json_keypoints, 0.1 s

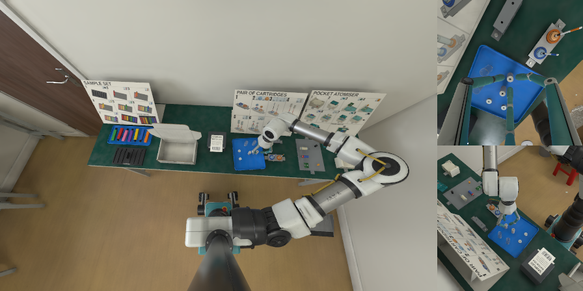R 453 -267 59, 0 0 -100, -100 0 0, 29, tips 0 -21 200, 19 10 200, -18 10 200. Base. Camera 154 -10 940, 36 0 -93, -2 -100 0
{"arm": {"points": [452.4, -266.2, 178.5, 477.6, -266.7, 58.6, 428.1, -266.4, 58.4], "thumb": [0.0, -21.1, 199.7], "index": [18.6, 10.4, 199.8], "middle": [-18.2, 10.3, 199.9]}, "base": [0.0, 0.0, 0.000]}

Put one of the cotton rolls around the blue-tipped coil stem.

{"arm": {"points": [452.4, -265.7, 167.5, 477.7, -266.2, 47.6, 427.9, -266.0, 47.4], "index": [19.1, 11.0, 199.8], "middle": [-18.6, 10.4, 200.0]}}
